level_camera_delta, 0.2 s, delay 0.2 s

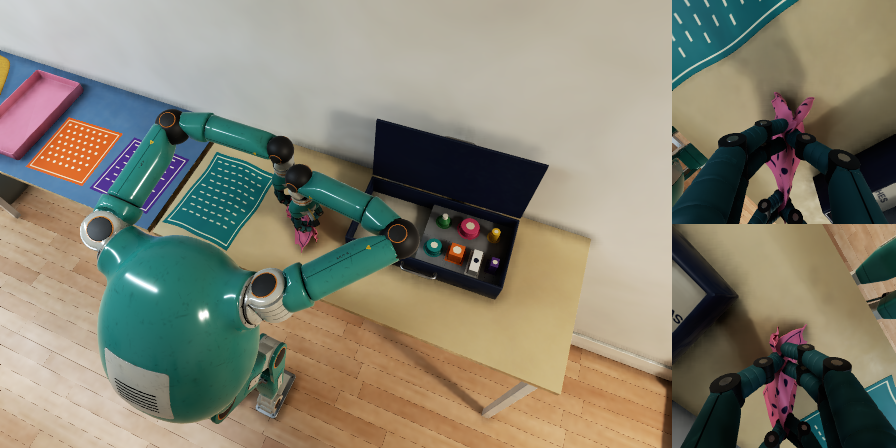R -135 1208 698, 0 100 1, -86 1 -50, 0, tips 0 -8 145, 12 4 146, -12 3 148. L -188 1208 791, 0 100 0, 87 0 50, 0, tips 0 9 146, 12 -3 147, -12 -4 147. Base. Camera 1329, -4 87 50, 100 4 0

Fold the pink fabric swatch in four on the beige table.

R511480483500465500500t500522488i500484491m500481489 L486480462499465500500t500478488i500517491m500516491 B500500500
